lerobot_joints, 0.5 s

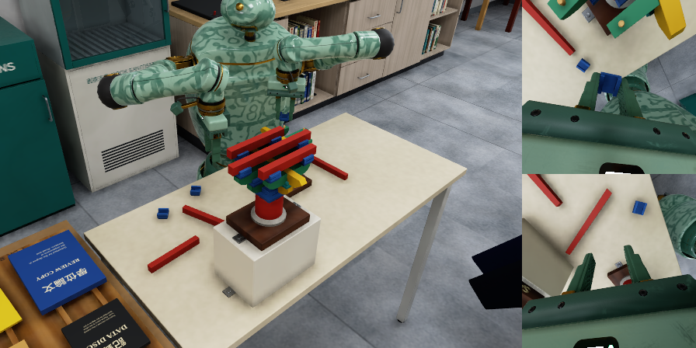R joints 123 50 -84 100 -127 135 92, 528 -260 993, 0 0 -100, -100 0 0, 45. L joints 132 19 -87 120 -98 106 38, 370 27 971, 0 0 -100, -49 -87 0, 28. Torso joints 172. Base. Camera 1509 -569 1642, -74 34 -57, 40 92 3
{"right_j1.pos": 123.4, "right_j2.pos": 49.5, "right_j3.pos": -83.9, "right_j4.pos": 99.5, "right_j5.pos": -126.6, "right_j6.pos": 135.3, "right_j7.pos": 92.2, "right_grip.pos": 41, "left_j1.pos": 131.9, "left_j2.pos": 19.1, "left_j3.pos": -87.0, "left_j4.pos": 120.1, "left_j5.pos": -97.6, "left_j6.pos": 106.1, "left_j7.pos": 38.2, "left_grip.pos": 26, "t1.pos": 171.7, "forward.pos": 0.0, "left.pos": 0.0, "turn_left.pos": 0.0}

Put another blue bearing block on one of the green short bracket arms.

{"right_j1.pos": 115.6, "right_j2.pos": 65.8, "right_j3.pos": -84.7, "right_j4.pos": 103.0, "right_j5.pos": -129.5, "right_j6.pos": 128.5, "right_j7.pos": 95.5, "right_grip.pos": 41, "left_j1.pos": 137.5, "left_j2.pos": 18.5, "left_j3.pos": -90.9, "left_j4.pos": 104.5, "left_j5.pos": -96.0, "left_j6.pos": 111.0, "left_j7.pos": 0.5, "left_grip.pos": 17, "t1.pos": 171.7, "forward.pos": -0.1, "left.pos": 0.1, "turn_left.pos": 0.0}
